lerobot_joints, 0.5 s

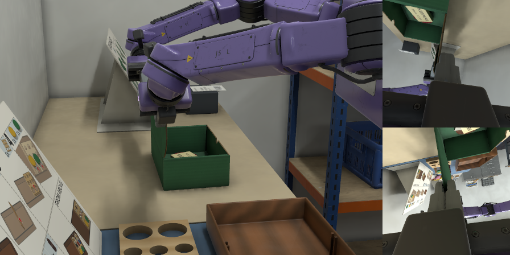R joints 105 36 50 60 25 -90 105, 600 -164 171, -15 84 -53, -99 -16 3, 5. L joints 110 48 60 92 -14 -54 127, 570 106 184, 10 -76 -64, 99 15 -3, 0. Torso joints 736. Base. Camera 546 1136 484, -4 -95 -30, -100 4 0
{"right_j1.pos": 105.3, "right_j2.pos": 35.7, "right_j3.pos": 50.1, "right_j4.pos": 60.2, "right_j5.pos": 24.8, "right_j6.pos": -90.4, "right_j7.pos": 104.6, "right_grip.pos": 6, "left_j1.pos": 110.4, "left_j2.pos": 48.0, "left_j3.pos": 60.4, "left_j4.pos": 91.5, "left_j5.pos": -14.5, "left_j6.pos": -54.0, "left_j7.pos": 127.2, "left_grip.pos": 0, "t1.pos": 735.8, "forward.pos": 0.0, "left.pos": 0.0, "turn_left.pos": 0.0}

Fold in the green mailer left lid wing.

{"right_j1.pos": 105.5, "right_j2.pos": 36.0, "right_j3.pos": 50.0, "right_j4.pos": 60.6, "right_j5.pos": 24.6, "right_j6.pos": -89.8, "right_j7.pos": 104.5, "right_grip.pos": 0, "left_j1.pos": 114.1, "left_j2.pos": 47.3, "left_j3.pos": 58.2, "left_j4.pos": 102.1, "left_j5.pos": -20.7, "left_j6.pos": -43.9, "left_j7.pos": 132.1, "left_grip.pos": 0, "t1.pos": 735.1, "forward.pos": 0.1, "left.pos": 0.0, "turn_left.pos": 0.0}
